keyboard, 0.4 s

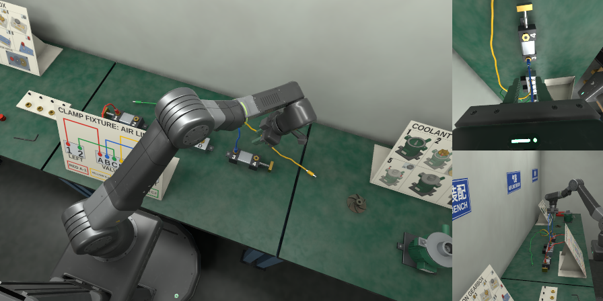R 140 879 476, -44 89 14, -34 -2 -94, 32. Base. Camera 1088, 3 90 43, 100 -3 0

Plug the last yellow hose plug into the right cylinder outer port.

> d92 r37 s17 k13 e1 l31 z23
